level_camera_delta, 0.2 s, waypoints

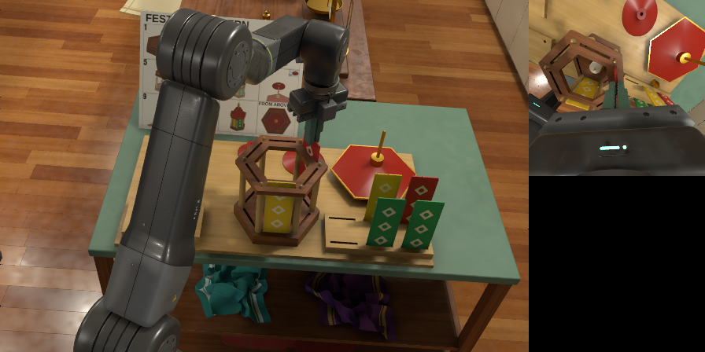R 147 809 927, 0 100 -1, 88 1 47, 3. Base. Camera 1039, 4 71 71, 100 -6 0

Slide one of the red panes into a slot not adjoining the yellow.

R500531500500500500497 B500500500
